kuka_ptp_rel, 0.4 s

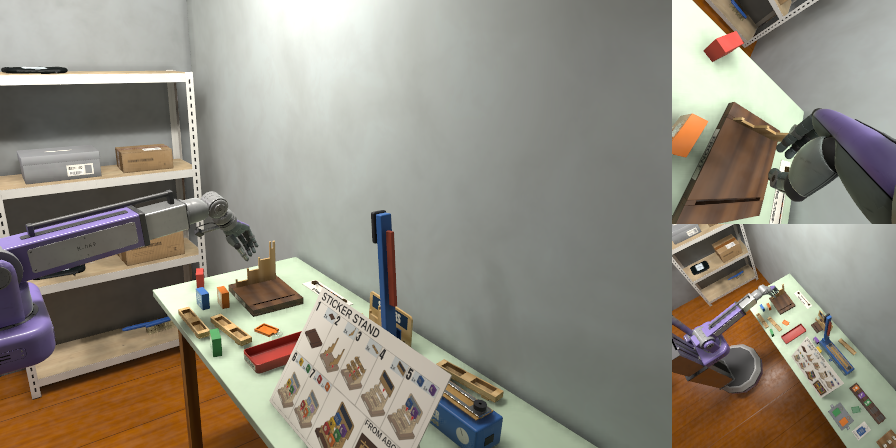R joints -6 94 103 12 -58 -69, 740 94 160, 34 -35 -87, 49 86 -16, 24, tips 15 28 122, 21 67 123, 4 67 123, -12 67 120, -29 71 108. Torso joints 616. Base. Camera 62 -1363 797, 55 77 -31, 82 -58 1

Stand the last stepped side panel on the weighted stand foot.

PTP_REL {A1 0.04, A2 0.01, A3 -0.1, A4 0.05, A5 -0.01, A6 -0.05}
GRIP(23.7)
SET_base({forward 14.3, left -72.5, turn_left 0.00})
